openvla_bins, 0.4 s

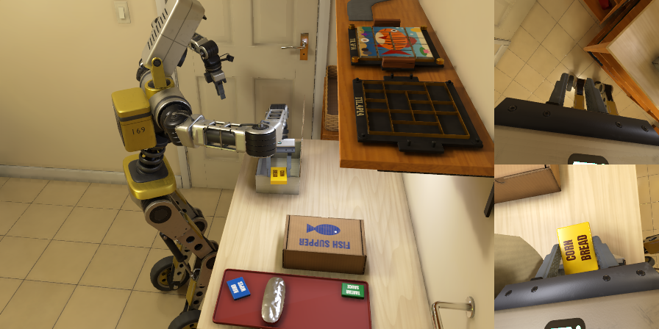R 109 31 1592, 1 100 9, -100 0 6, 55. L -111 -299 1965, 20 76 62, 38 52 -76, 30. Base. Camera 1060, -4 -82 -57

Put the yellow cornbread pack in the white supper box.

132 110 195 128 138 134 122 128 128 128 128 128 128 70 128 128 128
